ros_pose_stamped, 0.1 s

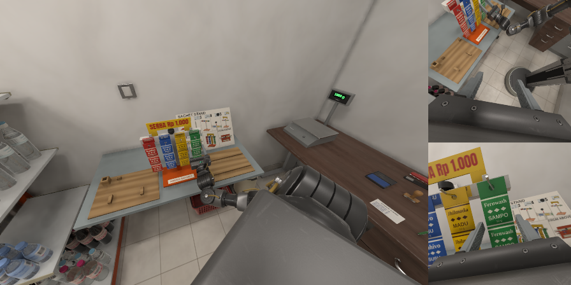R 611 -476 197, 82 -47 33, -50 -87 0, 68. L 532 141 449, -12 -61 -78, -98 19 0, 70. Base. Head -49 38. Camera 107 -65 734, 52 -59 -61, -75 -66 0
right_pose: {position: {x: 0.6108, y: -0.4763, z: 0.1969}, orientation: {x: 0.561, y: -0.152, z: 0.787, w: 0.210}}
right_gripper: {position: 0.0675}
left_pose: {position: {x: 0.5320, y: 0.1412, z: 0.4495}, orientation: {x: 0.600, y: -0.729, z: 0.210, w: 0.252}}
left_gripper: {position: 0.0700}
base: {forward: 0.0000, left: 0.0000, turn_left: 0.000}
head: {pan: -0.847, tilt: 0.658}

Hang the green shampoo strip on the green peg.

right_pose: {position: {x: 0.6001, y: -0.4700, z: 0.1967}, orientation: {x: 0.561, y: -0.152, z: 0.787, w: 0.210}}
left_pose: {position: {x: 0.5320, y: 0.1410, z: 0.4495}, orientation: {x: 0.600, y: -0.729, z: 0.210, w: 0.252}}
base: {forward: -0.0001, left: -0.0001, turn_left: 0.000}
head: {pan: -0.844, tilt: 0.658}
